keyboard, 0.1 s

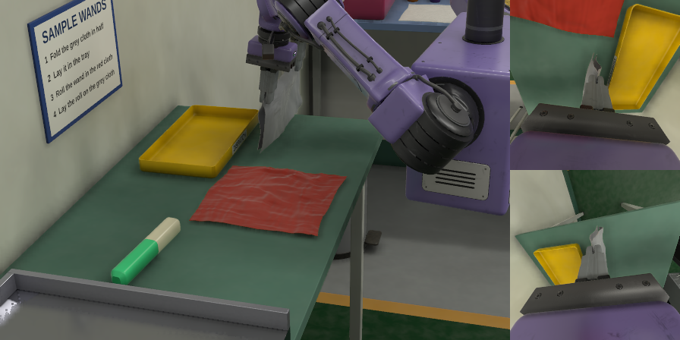R 72 617 1856, -14 99 5, 94 14 -32, 2. L 1 617 1648, -14 99 5, -93 -15 32, 2. Base. Camera 1559, -2 43 90, 100 4 0

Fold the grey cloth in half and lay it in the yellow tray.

R> a19 r5 s1 i1 q1 j2 L> a20 r5 s1 i1 j2
